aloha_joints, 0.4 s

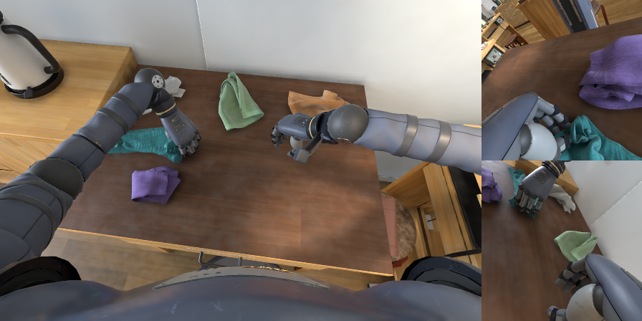R joints 58 53 -85 120 42 -49 35, 449 -121 902, 0 0 -100, 75 67 0, 30, tips 15 25 125, 21 69 126, 4 69 126, -12 70 122, -27 72 109. L joints 42 25 -45 68 75 -100 -110, 491 180 819, 6 5 -100, 74 67 8, 2, tips 18 -41 122, 25 -58 126, 4 -58 125, -12 -53 122, -28 -54 109. Torso joints 764. Base. Head 0 62. Camera 113 -1 1456, 47 0 -88, 0 -100 0
[0.728, 0.438, -0.794, 1.180, 1.304, -1.741, -1.913, 0.02, 0.018, -0.041, 0.122, 0.025, -0.058, 0.126, 0.004, -0.058, 0.125, -0.012, -0.053, 0.122, -0.028, -0.054, 0.109, 1.007, 0.931, -1.485, 2.096, 0.741, -0.863, 0.612, 0.31, 0.015, 0.025, 0.125, 0.021, 0.069, 0.126, 0.004, 0.069, 0.126, -0.012, 0.070, 0.122, -0.027, 0.072, 0.109, 0.764, 0.000, 0.000, 0.000, 0.000, 1.082]

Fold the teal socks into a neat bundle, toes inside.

[0.733, 0.452, -0.770, 1.181, 1.330, -1.761, -1.891, 0.00, 0.019, -0.069, 0.109, 0.020, -0.038, 0.118, 0.004, -0.048, 0.121, -0.013, -0.052, 0.122, -0.028, -0.053, 0.109, 1.008, 0.931, -1.485, 2.097, 0.741, -0.863, 0.612, 0.31, 0.015, 0.024, 0.124, 0.021, 0.069, 0.126, 0.004, 0.070, 0.126, -0.012, 0.070, 0.122, -0.027, 0.072, 0.109, 0.764, 0.000, 0.000, 0.000, 0.000, 1.082]
